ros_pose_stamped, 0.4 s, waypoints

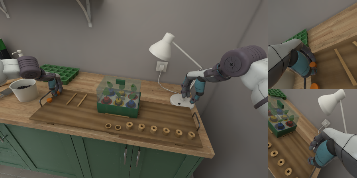R 672 -413 1144, -1 0 -100, 94 34 -1, 25, tips 21 35 153, 34 81 155, 9 81 155. L 774 341 973, 0 0 -100, -98 -19 0, 20, tips 22 -38 154, 34 -77 155, 9 -78 155. Base. Camera 171 -193 1488, 82 6 -56, 13 -99 8
right_pose: {position: {x: 0.6721, y: -0.4128, z: 1.1442}, orientation: {x: -0.573, y: -0.819, z: 0.002, w: 0.002}}
right_gripper: {position: 0.0255}
right_thumb: {thumb_x: 0.0209, thumb_y: 0.0350, thumb_z: 0.1530}
right_index: {index_x: 0.0340, index_y: 0.0806, index_z: 0.1547}
right_middle: {middle_x: 0.0093, middle_y: 0.0812, middle_z: 0.1549}
left_pose: {position: {x: 0.7737, y: 0.3413, z: 0.9734}, orientation: {x: -0.771, y: 0.637, z: 0.000, w: 0.002}}
left_gripper: {position: 0.0198}
left_thumb: {thumb_x: 0.0216, thumb_y: -0.0377, thumb_z: 0.1538}
left_index: {index_x: 0.0336, index_y: -0.0775, index_z: 0.1546}
left_middle: {middle_x: 0.0090, middle_y: -0.0783, middle_z: 0.1549}
base: {forward: 0.0000, left: 0.0000, turn_left: 0.000}

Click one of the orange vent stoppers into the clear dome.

right_pose: {position: {x: 0.6721, y: -0.4128, z: 1.1441}, orientation: {x: -0.573, y: -0.819, z: 0.002, w: 0.002}}
right_gripper: {position: 0.0253}
right_thumb: {thumb_x: 0.0209, thumb_y: 0.0351, thumb_z: 0.1530}
right_index: {index_x: 0.0340, index_y: 0.0813, index_z: 0.1548}
left_pose: {position: {x: 0.7731, y: 0.3368, z: 1.0139}, orientation: {x: -0.768, y: 0.640, z: 0.000, w: 0.002}}
left_gripper: {position: 0.0042}
left_thumb: {thumb_x: 0.0220, thumb_y: -0.0451, thumb_z: 0.1517}
left_index: {index_x: 0.0335, index_y: -0.0762, index_z: 0.1540}
left_middle: {middle_x: 0.0090, middle_y: -0.0759, middle_z: 0.1534}
